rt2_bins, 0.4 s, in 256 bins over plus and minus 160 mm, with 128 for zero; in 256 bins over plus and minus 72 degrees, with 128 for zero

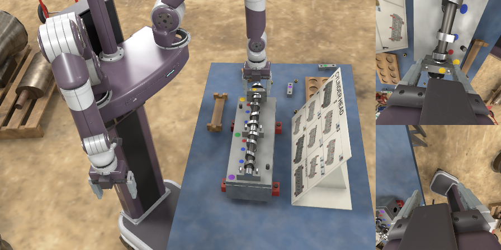R 283 -333 231, 1 0 -100, -79 -61 0, 94. L 317 342 168, 0 0 -100, -86 -51 0, 75. Base. Camera 1013 -668 1196, -53 48 -69, 75 65 -12

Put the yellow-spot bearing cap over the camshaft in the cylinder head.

0 128 128 128 128 128 128 0 128 128 127 128 128 128 16 128 128 128
